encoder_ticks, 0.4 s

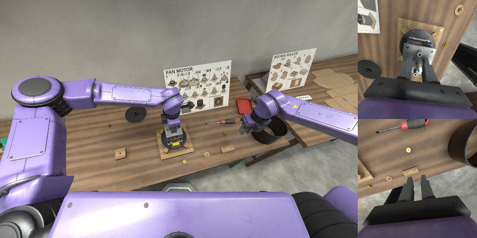R joints 136 76 32 126 65 88 13, 399 -319 171, 0 0 -100, 10 -99 0, 22. L joints 100 25 73 110 68 89 -19, 415 29 173, 1 1 -100, -97 -26 -1, 28. Torso joints 831. Base. Head 0 57. Camera 120 0 714, 54 0 -84, 0 -100 0
3597,2909,2415,3478,2793,3049,2193,22,3190,2337,2873,3297,2821,3064,1833,28,831,0,0,2048,2049,2701

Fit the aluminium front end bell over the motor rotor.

3597,2909,2415,3478,2792,3049,2193,22,3187,2336,2871,3296,2818,3060,1835,17,831,0,0,2048,2049,2699
